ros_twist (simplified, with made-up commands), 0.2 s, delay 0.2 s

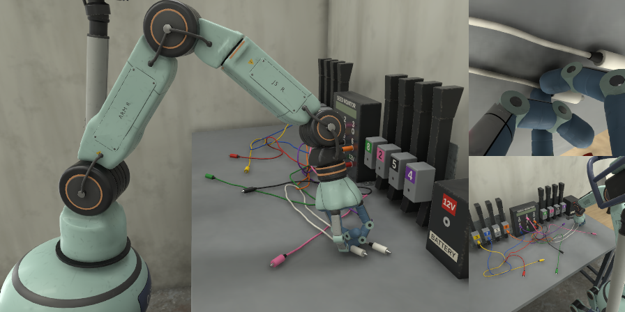R 485 -173 4, 15 -31 -94, 41 -84 35, 13, tips 0 28 102, 8 -2 134, -8 -2 134. Base. Camera 199 -788 447, 9 94 -33, 99 -12 -6

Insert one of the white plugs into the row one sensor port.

twist: {linear: {x: 0.000, y: 0.000, z: 0.031}, angular: {x: 0.00, y: 0.00, z: 0.00}}
gripper: {position: 0.015}
thumb: {thumb_x: 0.000, thumb_y: 0.000, thumb_z: 0.000}
index: {index_x: 0.000, index_y: 0.000, index_z: 0.000}
middle: {middle_x: 0.000, middle_y: 0.000, middle_z: 0.000}
cmd_vel: {linear: {x: 0.000, y: 0.000}, angular: {z: 0.00}}
